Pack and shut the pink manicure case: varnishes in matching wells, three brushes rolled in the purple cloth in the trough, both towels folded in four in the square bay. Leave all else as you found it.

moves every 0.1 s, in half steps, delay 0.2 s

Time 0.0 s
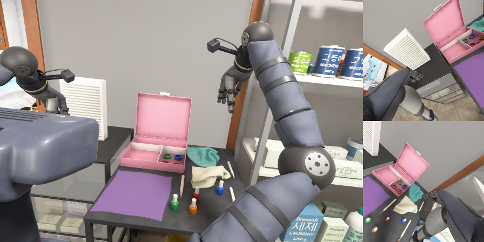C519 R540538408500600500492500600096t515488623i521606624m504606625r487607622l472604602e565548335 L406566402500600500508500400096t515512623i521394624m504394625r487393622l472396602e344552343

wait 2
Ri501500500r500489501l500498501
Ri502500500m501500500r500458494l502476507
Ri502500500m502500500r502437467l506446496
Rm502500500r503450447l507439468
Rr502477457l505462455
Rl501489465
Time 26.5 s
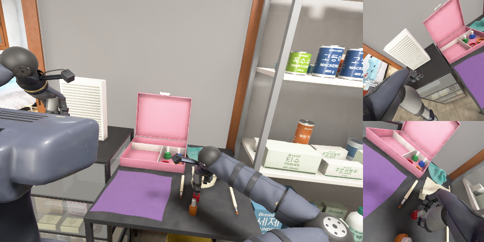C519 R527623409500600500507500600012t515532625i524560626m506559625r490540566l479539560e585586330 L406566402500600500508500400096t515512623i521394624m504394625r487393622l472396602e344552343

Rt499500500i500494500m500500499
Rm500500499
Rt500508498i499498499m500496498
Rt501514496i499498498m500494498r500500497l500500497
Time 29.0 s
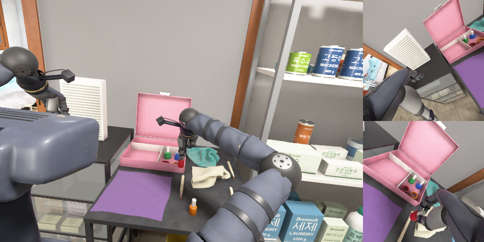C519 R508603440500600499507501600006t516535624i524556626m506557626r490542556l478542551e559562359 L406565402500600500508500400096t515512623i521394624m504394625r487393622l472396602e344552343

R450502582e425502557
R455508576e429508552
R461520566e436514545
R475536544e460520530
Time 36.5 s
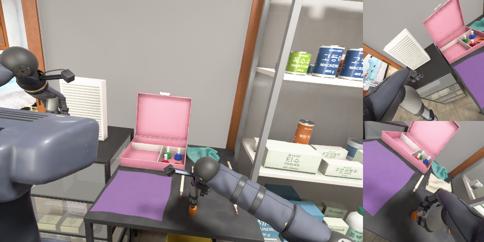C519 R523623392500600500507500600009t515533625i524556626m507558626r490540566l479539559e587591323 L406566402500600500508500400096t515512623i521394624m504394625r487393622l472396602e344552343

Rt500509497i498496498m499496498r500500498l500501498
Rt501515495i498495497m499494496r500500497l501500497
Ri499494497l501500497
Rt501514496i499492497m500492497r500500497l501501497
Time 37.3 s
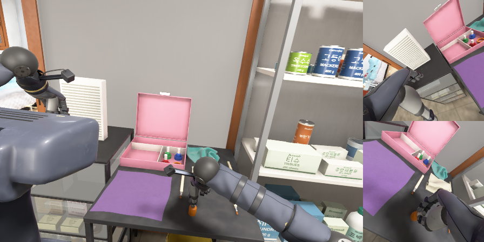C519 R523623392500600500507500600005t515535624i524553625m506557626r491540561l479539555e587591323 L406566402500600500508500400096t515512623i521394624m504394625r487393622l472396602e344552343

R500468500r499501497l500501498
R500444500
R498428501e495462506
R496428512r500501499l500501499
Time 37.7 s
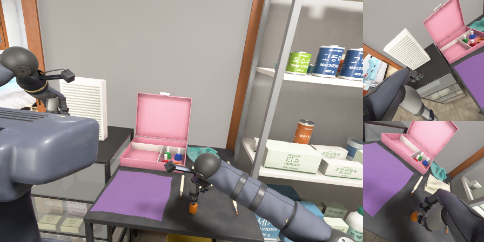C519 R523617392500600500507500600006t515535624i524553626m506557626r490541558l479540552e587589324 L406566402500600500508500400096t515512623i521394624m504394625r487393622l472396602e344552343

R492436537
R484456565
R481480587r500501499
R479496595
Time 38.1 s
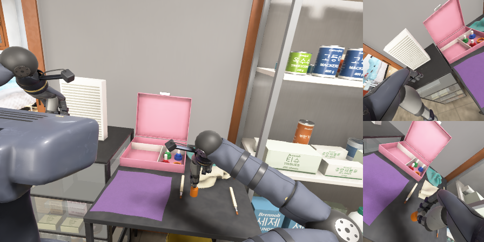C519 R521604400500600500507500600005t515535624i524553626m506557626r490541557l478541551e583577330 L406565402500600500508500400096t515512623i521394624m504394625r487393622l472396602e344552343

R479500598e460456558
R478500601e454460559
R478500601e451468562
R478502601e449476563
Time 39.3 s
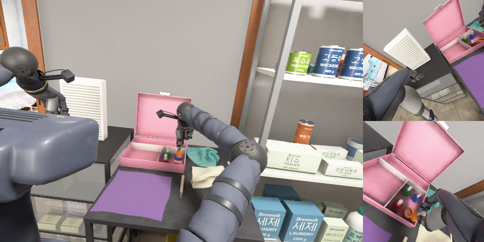C519 R507605462500600499507501600005t515535624i524553626m506557626r490542556l478541551e548564369 L406566403500600500508500400096t515512623i521394624m504394625r487393622l472396602e344552343

R501554504e506520505
R503542500
R500524500
R500506500
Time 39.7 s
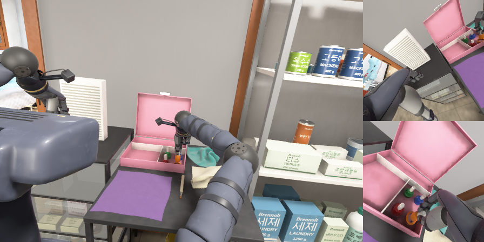C519 R507616465500600500507500600005t515535624i524553626m506557626r490542556l478541551e548569371 L406566402500600500508500400096t515512623i521394624m504394625r487393622l472396602e344552343

hold
hold
hold
R499502498
R497506500
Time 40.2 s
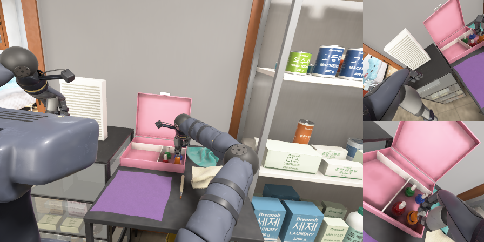C519 R507617465500600500507500600005t515535624i524553626m506557626r490542556l478541551e548569371 L406566402500600500508500400096t515512623i521394624m504394625r487393622l472396602e344552343

R497510500
R500512500
R500512500
R500512500
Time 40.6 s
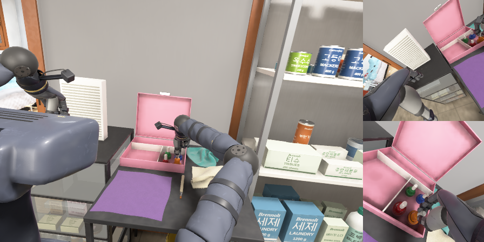C519 R506619465500600500507500600005t515535624i524553626m506557626r490542556l478541551e548570372 L406566402500600500508500400096t515512623i521394624m504394625r487393622l472396602e344552343

R500512500
R500512500
Rt500513496m500491496r500501499
hold
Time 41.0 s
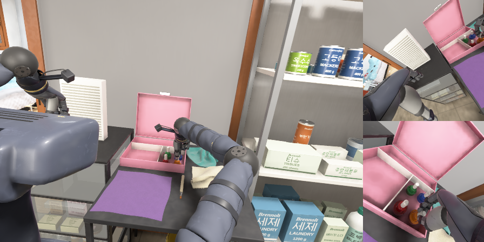C519 R506621465500600500507500600005t515535624i524553626m506557626r490542556l478541551e549571372 L406566402500600500508500400096t515512623i521394624m504394625r487393622l472396602e344552343

hold
hold
Rt500510497i499496498m499493497
Rt500503499i500499499m500498499
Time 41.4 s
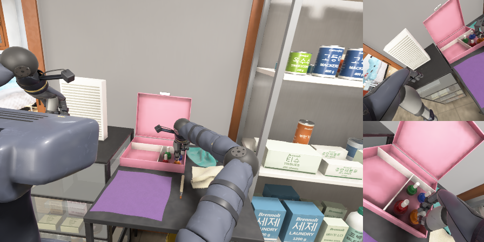C519 R506622465500600500507500600006t515534624i524553625m507557626r490543556l478541551e549571372 L406566402500600500508500400096t515512623i521394624m504394625r487393622l472396602e344552343

Rt500499500i500501500m500501500
Rt500498500i500502500m500502500
Rt500497500i500503500m500503500
Rt500496500i500504500m500504500
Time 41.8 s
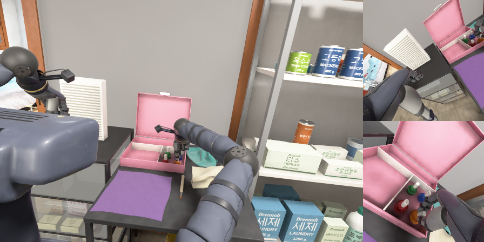C519 R506622465500600500507500600009t515533624i524555625m507559626r490543556l478541551e549571372 L406566402500600500508500400096t515512623i521394624m504394625r487393622l472396602e344552343

Rt500491500i500513500m500509500r500498504l500499502
Rt500494500r500499503l500498505
Rt500497500r500498507l500499504
Rr500499504
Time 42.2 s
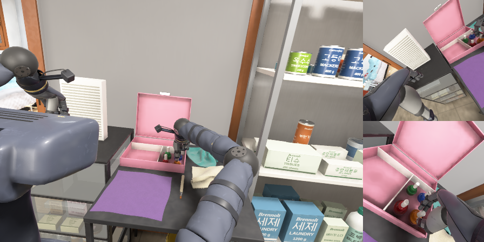C519 R506622465500600500507500600026t515525624i524566625m507567626r490541558l478540553e549571372 L406566402500600500508500400096t515512623i521394624m504394625r487393622l472396602e344552343

Rl501500502
Rr500500502
Rl500500502
Rr500500502l500500502
Rr500500502
R500496500m500499499r500500502l501499502
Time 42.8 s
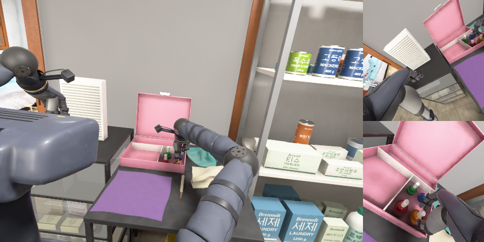C519 R506622465500600500507500600028t515525624i524569625m507569626r490540564l478540558e549571372 L406566402500600500508500400096t515512623i521394624m504394625r487393622l472396602e344552343

R500478500t501505499i499498500m500496499r500500501l501499501
R500458497500498500500t500502500m500498500l500500501
R502450489500488500500t501505499m500498499l500500499
R503456480500478500500t500498500m499500500l500501500
R505476477500470500500t500499500m500501500l501500500e526498482
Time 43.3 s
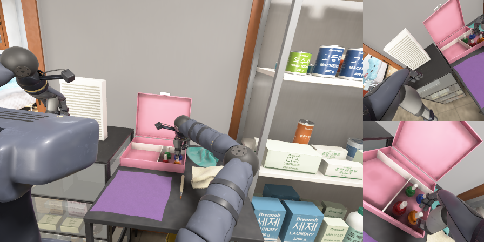C519 R506616464500600500505500600023t515528624i523567625m506566625r490540566l479539560e549569371 L406566403500600500508500400096t515512623i521394624m504394625r487393622l472396602e344552343

R508498473500466500500t500498501m500501501l500500501e534506479
R506506471500464500500
R506508471500464500500
R506508471498464501500
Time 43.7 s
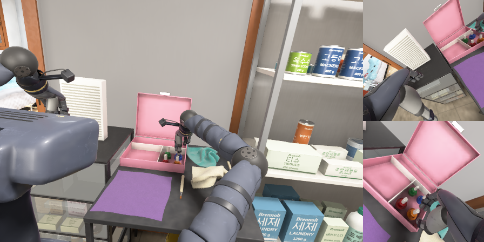C519 R508612459500600500482500598025t515527624i523567625m506567625r490540566l479539560e556570367 L406566402500600500508500400096t515512623i521394624m504394625r487393622l472396602e344552343

R506508471498464501500
R506506471500464500500
R506508471500464500500
R506508471500464500500
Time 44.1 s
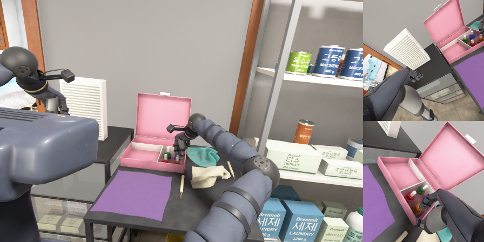C519 R509613453500600500456500590025t515527625i523567625m506567626r490540566l479539560e562575363 L406566402500600500508500400096t515512623i521394624m504394625r487393622l472396602e344552343

R506508471498464501500e516514488
R506506471498464501500e513512491
R505506472500464500500e511514492
R506508471500464500500e511516492
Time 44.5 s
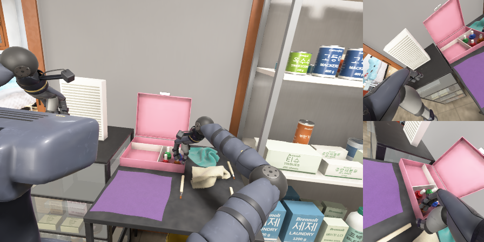C519 R510615446500600500434500575024t515527625i523567625m506567626r490540566l479539560e566579361 L406566402500600500508500400096t515512623i521394624m504394625r487393622l472396602e343552343

R506508471498464501500
R506506471498464501500
R506508471500464500500
R506506471500464500500
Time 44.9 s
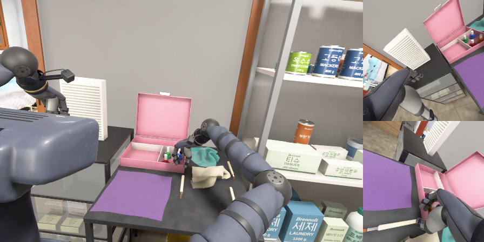C519 R512617440500600500416500554024t515527625i523567625m506567626r490540566l479539560e568582360 L406566402500600500508500400096t515512623i521394624m504394625r487393622l472396602e344552343

R504508470500464500500
R505514472500464500500
R506522474497464500500
R505532482497472500500e498508504
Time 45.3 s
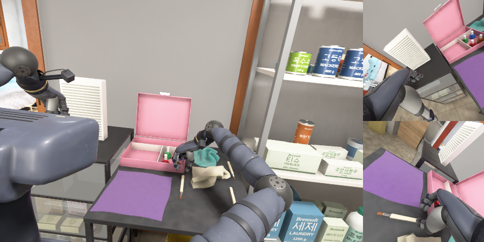C519 R513619434500600501405500530024t515527625i523567625m506567626r490540566l479539560e569585359 L406566402500600500508500400096t515512623i521394624m504394625r487393622l472396602e344552343

R500540490500480500500
R499538496500488500500
R502536499500492500500
R500532500500494500500
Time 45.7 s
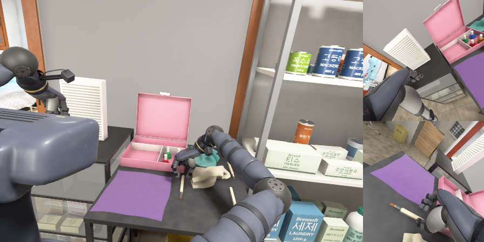C519 R513626431500600500401500511024t515527625i523567625m506567626r490540566l479539560e569588360 L406566402500600500508500400096t515512623i521394624m504394625r487393622l472396602e344552343

R500530500500496500500
R500518500
hold
hold
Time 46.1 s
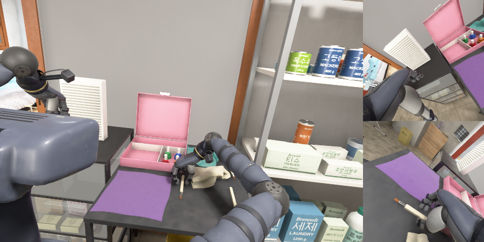C519 R513633431500600500400500507024t515527625i523567625m506567626r490540566l479539560e569590361 L406566402500600500508500400096t515512623i521394624m504394625r487393622l472396602e344552343

R500502500
R501504502
R501504502
R501504502
hold
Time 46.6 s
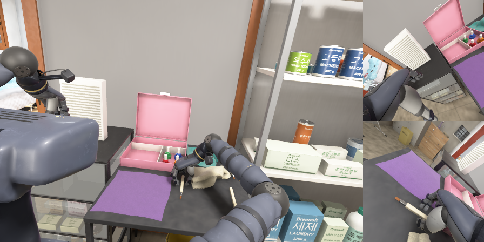C519 R514633431500600500400500507024t515527625i523567625m506567626r490540566l479539560e569591361 L406566402500600500508500400096t515512623i521394624m504394625r487393622l472396602e344552343

hold
Rt500505500i500496500m500495500
Rt500506500m500494500
Ri500495500m500494500
Rt500506500i500495500m500494500
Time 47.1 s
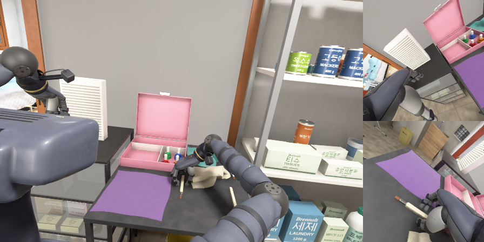C519 R514634431500600500400500507021t515529625i523565625m506564626r490540566l479539560e569591361 L406566402500600500508500400096t515512623i521394624m504394625r487393622l472396602e344552343

Rt500505500i500495500m500494500
Rt500505500i500495500m500494500
Rt500501499i500495500m500499499
Rt500505498i500499499m500497498
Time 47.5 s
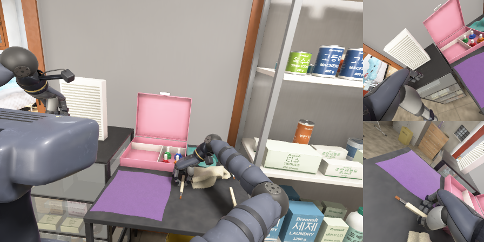C519 R514633431500600500400500507010t515534625i523559626m506558626r490540566l479539560e569591361 L406566402500600500508500400096t515512623i521394624m504394625r487393622l472396602e344552343

Rt500511496i500497498m500495497r500500499l500500498
Rt501517495i499495498m499493497r500500497l501500497
Rt501517495i499493498m499492497
Rr500500497l501501497
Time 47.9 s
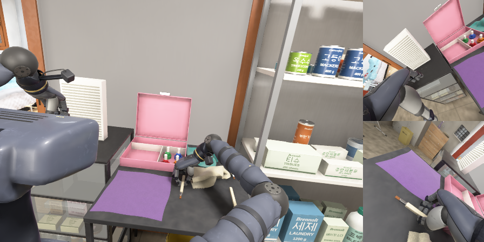C519 R514634431500600500400500507008t515534624i524558625m507557626r490540565l479539559e569591361 L406566402500600500508500400096t515512623i521394624m504394625r487393622l472396602e344552343

Rm500491496r500500497
Rl500500498
Rr500500497l500500498
R500500500
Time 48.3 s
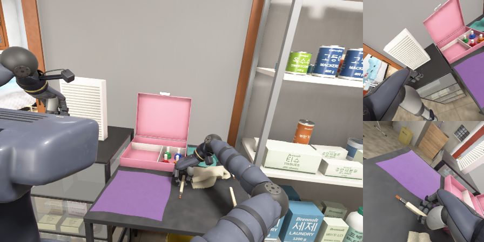C519 R514634431500600500400500507007t515535625i524558625m507557626r491540561l479540555e569591361 L406566402500600500508500400096t515512623i521394624m504394625r487393622l472396602e344552343

R500490500r500501497l500501498
R500478500
R500472500r499501498l500501498
R497470500
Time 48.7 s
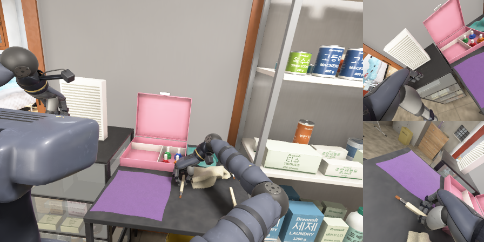C519 R514632431500600500400500507007t515535625i524558625m507557626r491541558l479541553e568590361 L406566403500600500508500400096t515512623i521394624m504394625r487393622l472396602e344552343

R492468499500508500500e499480498
R483470497500516500500t502516495r500501499l500501499
R477482495500526500500
R471494494500534500500
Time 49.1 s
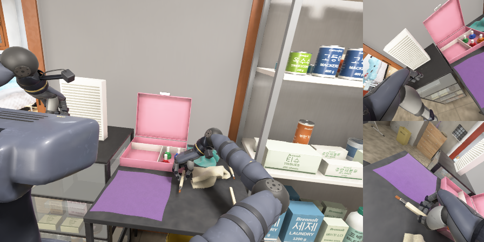C519 R512625431500600500401500513007t516535625i524558625m507557626r490541557l478541552e568587360 L406566402500600500508500400096t515512623i521394624m504394625r487393622l472396602e344552343

R469500495500536500500
R468502496500536500500
R467500494500536500500
R468500493500536500500
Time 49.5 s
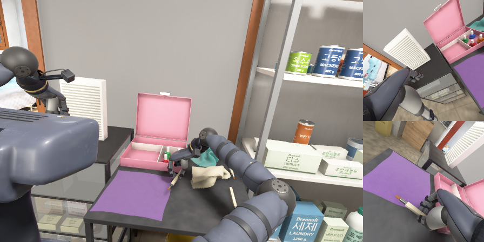C519 R505625430500600500408500538007t516535625i524558625m507557626r490542556l478542551e571586357 L406566402500600500508500400096t515512623i521394624m504394625r487393622l472396602e344552343

R468500493500536500500e501480492
R468500493500538500500
R467500494500538500500
R467500494500536500500
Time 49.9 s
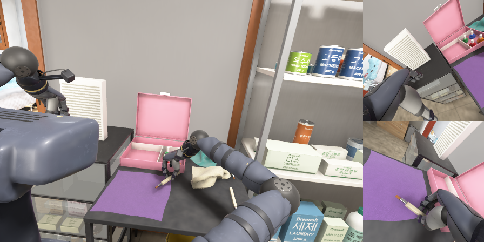C519 R499625428500600500421500562007t516535625i524558625m507557626r490542556l478542551e571582356 L406566402500600500508500400096t515512623i521394624m504394625r487393622l472396602e344552343

R467500494500536500500
R468502493500536500500
R468500493500536500500
R467500494500538500500e476468514
